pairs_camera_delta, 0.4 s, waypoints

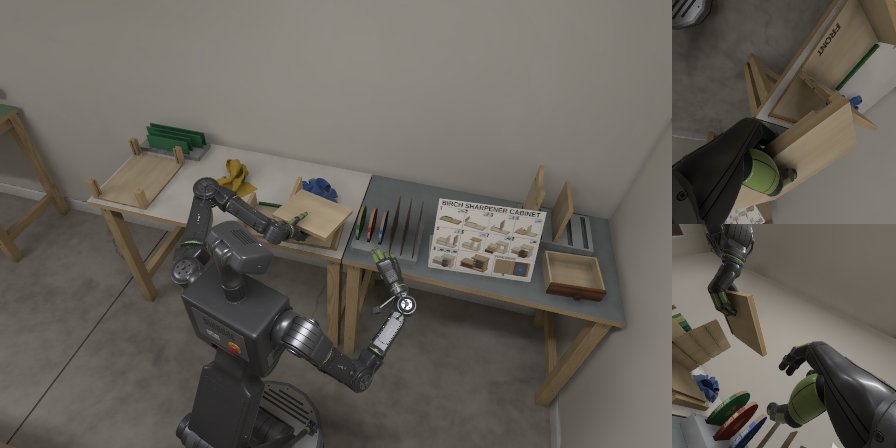R 160 128 1741, -18 -44 88, -39 -79 -48, 50, tips 15 14 124, 23 80 125, 6 79 125, -10 40 66, -21 39 60. L -120 -21 1786, 53 -61 59, 1 -69 -72, 12, tips 15 -29 124, 22 -56 126, 5 -56 125, -13 -56 121, -27 -54 109. Base. Camera 1528, 1 -70 -71

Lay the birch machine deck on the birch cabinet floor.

R: position x=-1 y=+0 z=+0 grip=+1 thumb thumb_x=+0 thumb_y=+0 thumb_z=+0 index index_x=+0 index_y=+0 index_z=+0 middle middle_x=+1 middle_y=+0 middle_z=+0 ring ring_x=+0 ring_y=+0 ring_z=+0 little little_x=+0 little_y=+0 little_z=+0 | L: position x=-129 y=-81 z=+62 rotation rx=+0.8 ry=-1.6 rz=-9.4 grip=-12 thumb thumb_x=+2 thumb_y=-36 thumb_z=-16 index index_x=-3 index_y=+22 index_z=-10 middle middle_x=+0 middle_y=+10 middle_z=-4 ring ring_x=+0 ring_y=+3 ring_z=-1 little little_x=+1 little_y=+1 little_z=+0 | base forward=+0 left=+0 turn_left=+0.0
